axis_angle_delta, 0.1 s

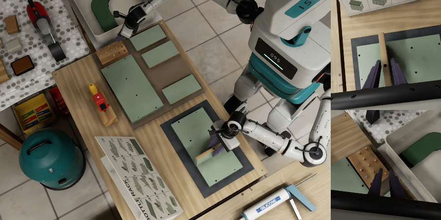R 469 -691 97, 27 -42 -86, -84 -54 0, 20. L 536 67 101, 33 -7 -94, -20 -98 0, 30. Base. Camera 937 314 1628, -22 -32 -92, -75 66 -5

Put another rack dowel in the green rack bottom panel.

right position: 0.0 0.0 0.0
left position: 0.0 0.0 3.6; rotation: -0.17 0.27 0.95 1.6; gripper: 3.6
